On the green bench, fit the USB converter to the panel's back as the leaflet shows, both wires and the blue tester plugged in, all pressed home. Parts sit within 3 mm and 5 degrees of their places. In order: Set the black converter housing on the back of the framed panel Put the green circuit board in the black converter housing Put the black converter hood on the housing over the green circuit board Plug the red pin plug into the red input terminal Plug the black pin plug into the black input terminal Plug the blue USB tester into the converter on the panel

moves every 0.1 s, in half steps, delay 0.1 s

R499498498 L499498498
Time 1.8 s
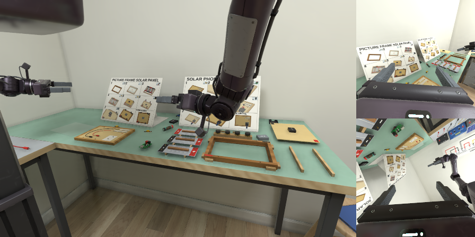C518 R492535408423507564439462430110e527465313 L375523462589510544543510410110e304442435

B501497501
B505491504
B509482508
B514472511
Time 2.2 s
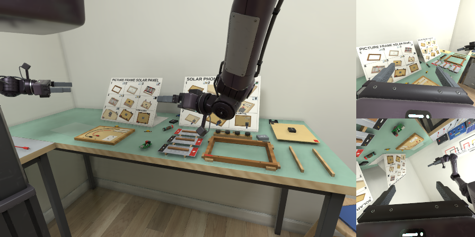C518 R495534409423507563439463430110e532465314 L376523461589509545544510411110e308442434

B518464514
B522457517
B525451519
B527446521
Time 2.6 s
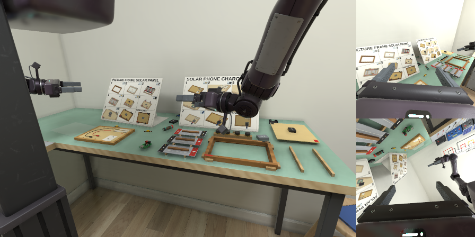C518 R514535412419507559443462427110e554465319 L393522457586510550549510413110e325442427

B529444523
R499500498 B530442524
B530442524
B529443523
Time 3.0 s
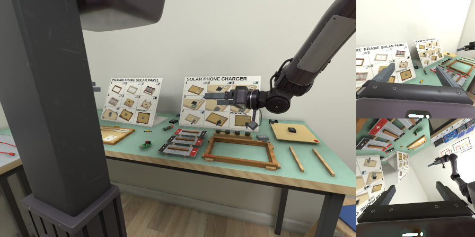C518 R538535417415507553449462423110e585465327 L415523454582510556555510417110e348442418

B528445522
B526449521
B523454519
B520460516
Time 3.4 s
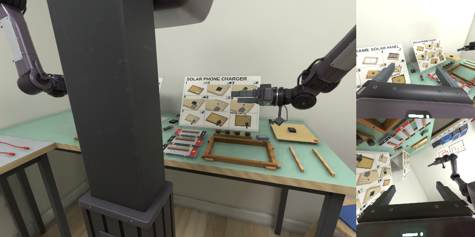C518 R558535423412507548453462420110e607465335 L433522452579510561560510421110e365442414

B516468513
B512477509
B507486506
hold
